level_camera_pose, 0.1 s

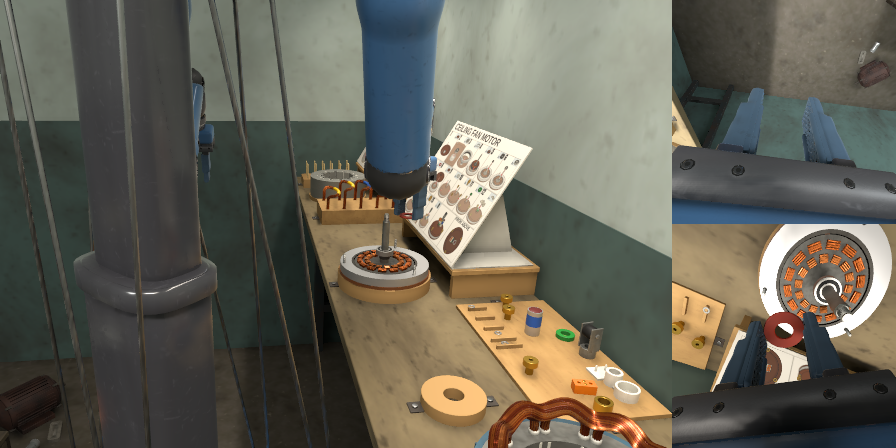R 163 331 1083, 0 100 0, -71 0 70, 38. L -329 299 1234, -3 97 25, -99 -1 -10, 40. Base. Camera 515, 1 32 95, 100 -2 0
R541583521500600500429500570038 L418575558497597525401499490040 B500500500

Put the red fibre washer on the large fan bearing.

R534578529500600500422500563032
